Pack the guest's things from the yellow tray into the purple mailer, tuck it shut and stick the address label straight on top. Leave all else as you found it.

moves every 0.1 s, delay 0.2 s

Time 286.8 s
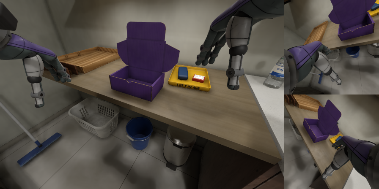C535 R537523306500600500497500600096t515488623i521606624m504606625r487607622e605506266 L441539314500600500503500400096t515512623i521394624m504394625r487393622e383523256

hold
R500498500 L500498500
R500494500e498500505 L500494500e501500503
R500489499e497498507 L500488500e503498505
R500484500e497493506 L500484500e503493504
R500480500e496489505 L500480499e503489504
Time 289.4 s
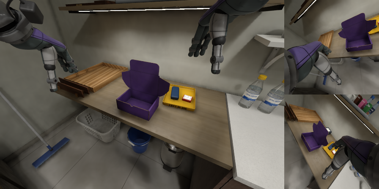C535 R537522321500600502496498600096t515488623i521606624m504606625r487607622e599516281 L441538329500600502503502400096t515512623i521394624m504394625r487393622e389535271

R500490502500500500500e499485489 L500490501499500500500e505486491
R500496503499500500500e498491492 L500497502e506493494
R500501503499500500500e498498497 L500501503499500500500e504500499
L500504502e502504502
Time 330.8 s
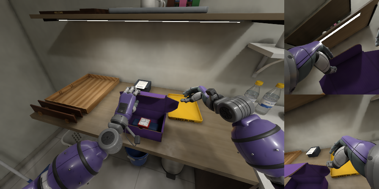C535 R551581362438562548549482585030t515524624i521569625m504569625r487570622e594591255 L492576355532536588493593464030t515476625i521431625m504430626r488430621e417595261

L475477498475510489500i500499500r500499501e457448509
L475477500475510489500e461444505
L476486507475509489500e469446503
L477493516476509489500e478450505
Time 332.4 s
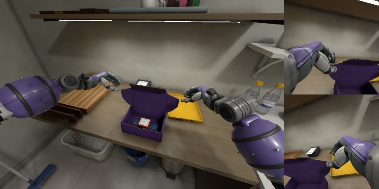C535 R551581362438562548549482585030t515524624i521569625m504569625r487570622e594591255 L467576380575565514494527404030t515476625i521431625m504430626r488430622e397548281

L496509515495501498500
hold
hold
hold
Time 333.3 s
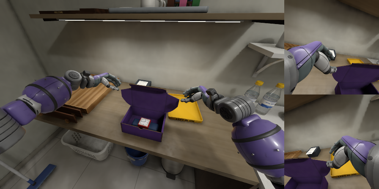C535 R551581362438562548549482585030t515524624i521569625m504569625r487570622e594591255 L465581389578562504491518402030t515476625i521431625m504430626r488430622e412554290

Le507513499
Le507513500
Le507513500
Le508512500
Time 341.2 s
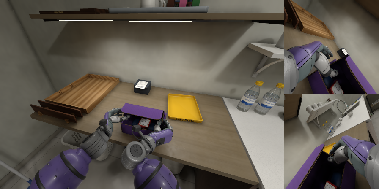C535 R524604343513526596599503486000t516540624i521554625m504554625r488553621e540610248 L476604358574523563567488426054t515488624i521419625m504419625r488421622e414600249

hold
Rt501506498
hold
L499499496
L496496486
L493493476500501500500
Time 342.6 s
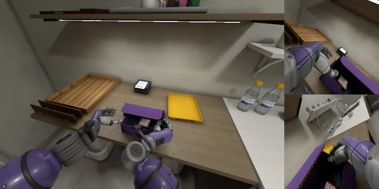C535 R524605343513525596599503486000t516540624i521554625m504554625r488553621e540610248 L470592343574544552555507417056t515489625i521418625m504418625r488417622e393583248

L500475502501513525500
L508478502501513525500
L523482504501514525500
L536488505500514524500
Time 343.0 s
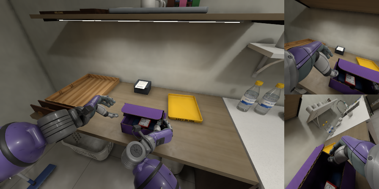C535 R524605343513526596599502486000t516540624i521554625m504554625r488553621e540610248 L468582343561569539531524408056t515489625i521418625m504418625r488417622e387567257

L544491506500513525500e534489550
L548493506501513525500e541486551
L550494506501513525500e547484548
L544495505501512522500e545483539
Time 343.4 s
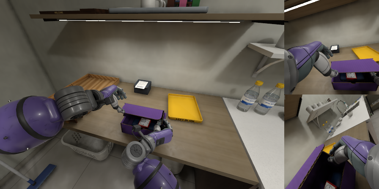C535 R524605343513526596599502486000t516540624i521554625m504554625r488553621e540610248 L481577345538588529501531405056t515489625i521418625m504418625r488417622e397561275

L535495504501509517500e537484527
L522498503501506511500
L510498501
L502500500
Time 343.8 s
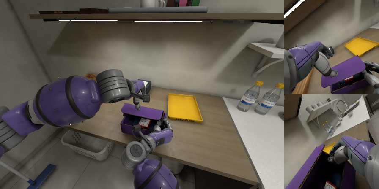C535 R524605343513526596599503486000t516540624i521554625m504554625r488553621e540610248 L499575347512596526474528408056t515489625i521418625m504418625r488417622e415554292

hold
L500500501500500500500
hold
L500504500
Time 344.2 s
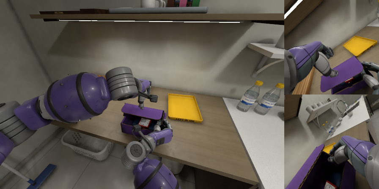C535 R524605343513526596599503486000t516540624i521554625m504554625r488553621e540610248 L502574347508596527471528409056t515489625i521418625m504418625r488417622e419553294

L499514500499499500500
L499521501498499500500
L499522500497500501500
L500519500495500501500
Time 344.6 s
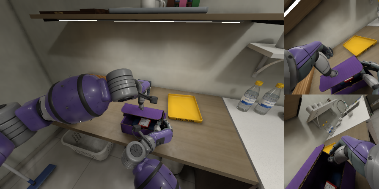C535 R524605343513526596599503486000t516540624i521554625m504554625r488553621e540610248 L502577347508596526471527408056t515489625i521418625m504418625r488417622e419554294

L500517499494500502500
L499515499494500502500
hold
Lt500501500
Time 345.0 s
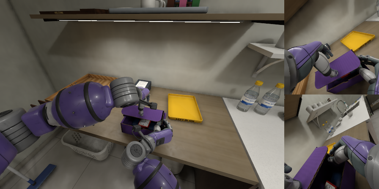C535 R524605343513526596599503486000t516540624i521554625m504554625r488553621e540610248 L501585347506598519471520407055t515488624i521418625m504418625r488417622e419557293

L500501500
hold
Rt500504499i500497499m500497499 Lt500501500
Rt500501500i500499500m500499500 Lt500502500
Rt500499500i500501500m500501500r500501500
Rt500498500i500502500m500502500r500502500
Rt500498500i500502500r500503500
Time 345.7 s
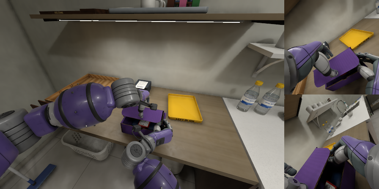C535 R524605343513526596599503486000t515539624i522555626m504555626r488553621e540610248 L501587347505598517471517406055t515488624i521418625m504418625r488417622e420558293

Rt500497500i500503500m500502500r500503500
Rt500493500i500507500m500507500r500509500 Lt501501500
Rt500487500i500512500m500512500r500512500
Rt500483500i500516500m500516500r500516500
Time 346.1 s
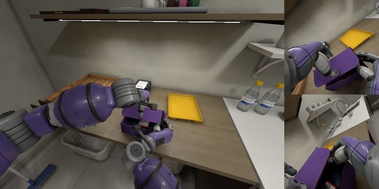C535 R524605343512526596599503486005t515537624i522557626m504557626r488555621e540610248 L501587347505598517471517406056t515489624i521418625m504418625r488417622e420558293

Rt500481500i499518500m500518500r500517500 L500500500
Rt500481500i499518500m500516500r500519500
Rt500484500i500516500m500516500r500515501 Lt500500499
Ri500510500r500512500
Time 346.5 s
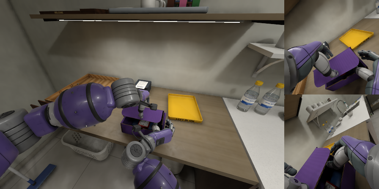C535 R524605343512526596599503486038t515520624i522574626m504574626r488572621e540610248 L501587347505598517471517406057t515490624i521418625m504418625r488417622e420558293

Lt500499500
hold
hold
R499499496
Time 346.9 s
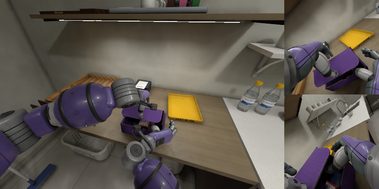C535 R524605343513526596599503486069t515505624i521589626m504589626r488589622e540610248 L501587346505598517471517406057t515490624i521418625m504418625r488417622e420558293

R496496486499501500500
R494494475498501500500 Lt500498500
R495494468496500499500e503504484
R503494467495496496500e520505485
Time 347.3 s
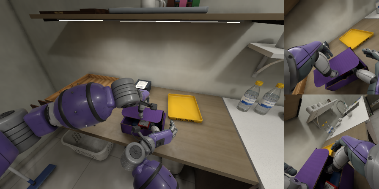C535 R523604340513526596599502486070t515504624i521589626m504590626r488590622e540611246 L501587346505598517471517406057t515490624i521418625m504418625r488417622e420558293

R517498471493488490500e544504480
R526500481491482485500e558500480
R524499500490478484500e558493492
R518498516489478484500e552488506
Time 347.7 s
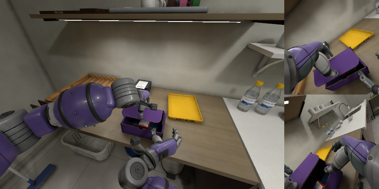C535 R525602326508533594600494494070t515504624i521589626m504590626r488590622e549612238 L501587346505598517471517406056t515489624i521418625m504418625r488417622e420558293

R515497525489478483500
R513497527489478484500 Lt500499501
R513497527490478484500
R514497527490477484500e547470522
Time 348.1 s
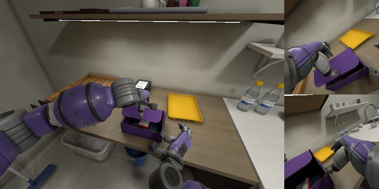C535 R533602331487549586591472530070t515504624i521589626m504590626r488590622e573608239 L501587346505598517471518406056t515489624i521418625m504418625r488417622e420558293

R513497528489477484500e545465524
R513497529489477484500e540462525
R513496529489477484500e534460524 Le499496500
R511498527489478484500e527460523 Lt499500499
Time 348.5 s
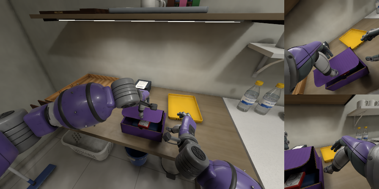C535 R537602342474567570567460563070t515504624i521589626m504590626r488590622e592596248 L501587346505598517471517406055t515488625i521418625m504418625r488417622e420558293

R509498527490478484500
R505501525489479484500
R498503522490480486500
R491504519491480486500
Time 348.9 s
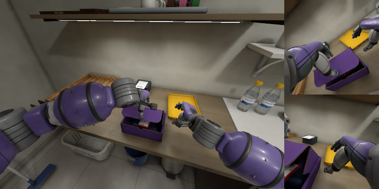C535 R542601353472583548530460586070t515504624i521589626m504590626r488590622e604579258 L501587347505598517471518406055t515488624i521418625m504418625r488417622e420557294

R487506516491481486500 Lt500501500
R485507515491482487500
R484508514491481487500
R485510513492482488500
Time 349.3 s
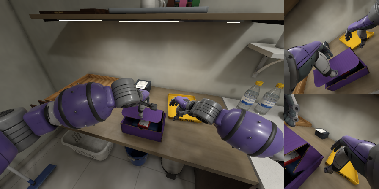C535 R540604361481594528495471595070t515504624i521589626m504590626r488590622e603570270 L501587346505598517471517406055t515488624i521418625m504418625r488417622e420557294

R487515510493486489500
R490520505495490492500
R494523500498494496500
R498521496
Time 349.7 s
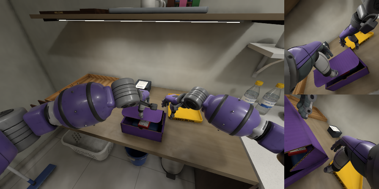C535 R534609366493599512466486593070t515504624i521589626m504590626r488590622e595566281 L501587347505598517471517406056t515489624i521418625m504418625r488417622e420557294

R498517493500500500500
R498511494
R499505497
hold
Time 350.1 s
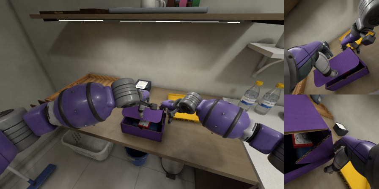C535 R532618364496599510461490592070t515504624i521589626m504590626r488590622e593569281 L501587347505598517471517406056t515488624i521418625m504418625r488417622e420557294

hold
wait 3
R500499500
hold
hold
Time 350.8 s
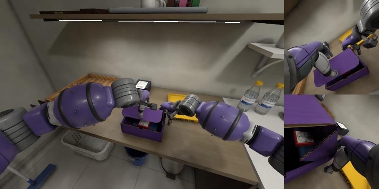C535 R532619364496599510461490592070t515504624i521589626m504590626r488590622e593570281 L501587347505598517471517406056t515489624i521418625m504418625r488417622e420557294

hold
R499500501 L500509500501500500500
L500517500503499499500t500501501
R499500500 L500521502504499499500
L500521504504500499500
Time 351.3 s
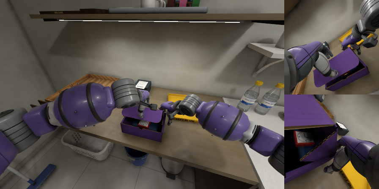C535 R531619364496599510461490592070t515504624i521589626m504590626r488590622e593570281 L501589347505598517471518406056t515489624i521418625m504418625r488417622e420558293

L501520506505500498500
L502519508506500498500t500497499i499502500m500501500r500505500
L503519510507500498500t500492499i499505500m500502500r500506500
L503518511507500498500t501490499i500504500
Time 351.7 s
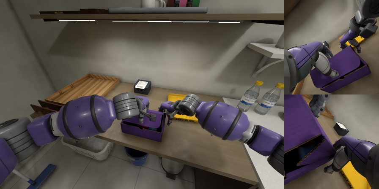C535 R531619364496599510461490592070t515504624i521589626m504590626r488590622e593570281 L502597348507597523472524407060t515492625i521418625m504417625r488417622e419564291

L502517507r500501500
Ri500499500 L501516504499500500500i500501500r500501500
L500513501494500502500t501492500
L499511499491500503500t501494500e504494506
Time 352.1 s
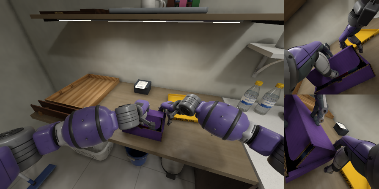C535 R531619364496599510461490592071t515504624i521590626m504590626r488590622e593570281 L503603352509594532472533410057t515492624i521420625m504419625r488422622e420569289

Ri501498499 L498509497490500503500t500496500i500499500m500501500e503492506
L498509494490500503500t500497500
L497511491490500503500
L497513490490500503500t500493500i500504500m500504500r500501500
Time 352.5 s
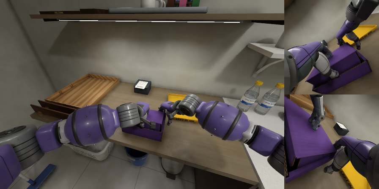C535 R531619364496599510461490592071t515504624i521590625m504590626r488590622e593570281 L502607351507597523471524407059t515492624i521420625m504417625r488423622e421567290

Ri500500501 L498513493493500502500t500492500m500505500r500496500
Ri500501501 L499514496495500501500t500501500i500498500m500502500r500494500
L499510498
Li500495501m500502501
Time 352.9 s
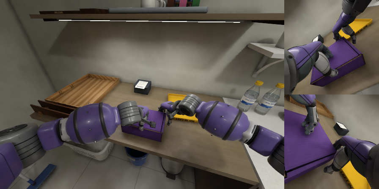C535 R531619364496599510461490592070t515504624i521589625m504590626r488590622e593570281 L501611347503599511471512405051t515485624i521421625m504417625r488423622e422567290

hold
Li501496501
Li501495501m501504501
Li501494501
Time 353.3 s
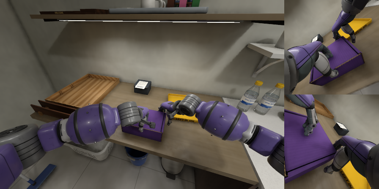C535 R531619364496599510461490592070t515504624i521590626m504590626r488590622e593570281 L501612347504599511471512405056t515489624i521420625m504416625r488417622e421568290

R501493502t500505500i500501500m500495500r500495500 L500503499
R503481504 L500492498i501493500m501505500
R508469503500497500500t500505500m500495500r500495500e509481503 L500482498i500497500
R514463499498491499500t500501500i500499500m500500499r500496500 L500475499i500502499m500501499
R520468493497484497500t500506500i500495500m500499499 L500481499i499504500m499498500
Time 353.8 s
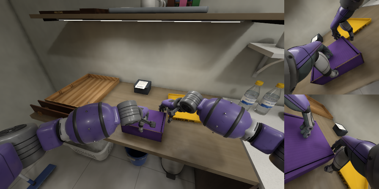C535 R532613364496599509461490591065t515508624i521591626m504585626r488586621e594568281 L501609346503600509471510405057t515489624i522414626m505419626r488417622e421567290

R523481487495477496500t500502500i500496500m500498500
R524490484494474496500i500496500 L500499500
R525492484494472495500i500496500 Lm500499500
R522494485495475496500t500504500i500498500
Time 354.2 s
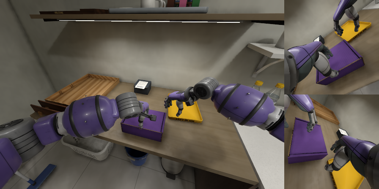C535 R541602360499600504437496578058t515512624i521587626m504584625r488583622e600558281 L501603346503600509471509405056t515489624i521417626m504418625r488417622e421564292

R516496488496481497500t499500500i500499500
R510498493498488498500i500498500
R504499497t500498500
hold
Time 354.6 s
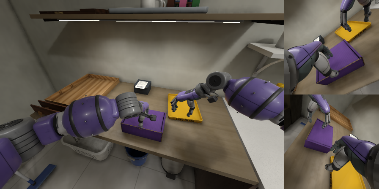C535 R549599354504600498415504553055t515513624i521584626m504583625r488583622e603555279 L501603346503600509471509405056t515489624i521418626m504418625r488417622e421564292

hold
R500501500
hold
hold
R500502500
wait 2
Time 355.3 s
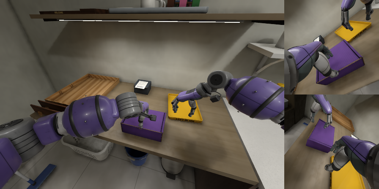C535 R550599354504600498414505551056t515512624i521582626m504583625r488583622e603555279 L501603346503600509471509405056t515489624i521418626m504418625r488417622e421564292

hold
B500501499
B501503497
B503506494
B504510491
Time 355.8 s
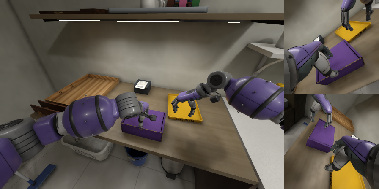C535 R550599354504600498414505551056t515512624i521582626m504583625r488583622e603555279 L501603346503600509471509405056t515489624i521418626m504418625r488417622e421564292

B505514488
B506518485
B507521483
R500500500 B508524480
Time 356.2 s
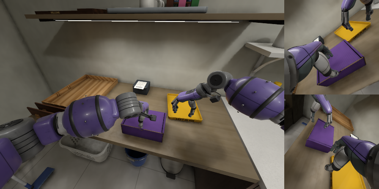C535 R550599354504600498414505551056t515512624i521582626m504583625r488583622e603555280 L501603346503600509471509405056t515489624i521418626m504418625r488417622e421564291

B509526478
B510528475
B511530473
B512533471
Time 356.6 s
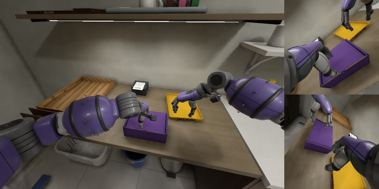C535 R550599354504600498414505551056t515512624i521582626m504583625r488583622e604555280 L501603346503600509471509405056t515489624i521418626m504418625r488417622e422564291

B513534470
B513536469
B513537468
B514538467
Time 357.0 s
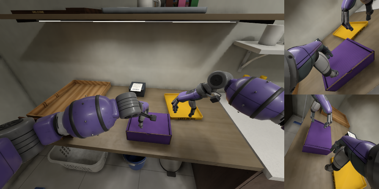C535 R550599354504600498414505551056t515512624i521582626m504583625r488583622e604555280 L501603346503600509471509405056t515489624i521418626m504418625r488417622e422564290

B514538467
R499501501499500500500 B514537467
B514537467
R501500500 B514537467
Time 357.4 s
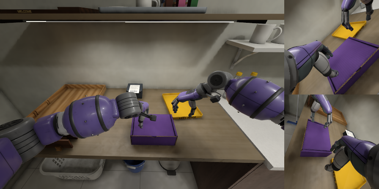C535 R550599354504600498414505551056t515512624i521582626m504583625r488583622e605555280 L501603346503600509471509405056t515489624i521418626m504418625r488417622e423564290

B514537468
B513535470
B512533471
B511532472
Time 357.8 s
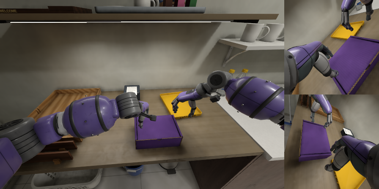C535 R550599354504600497414505551056t515512624i521582626m504583625r488583622e604555280 L501603346503600509471509405056t515489624i521418626m504418625r488417622e423564290

B510530474
B510527476
B509525478
B508522481
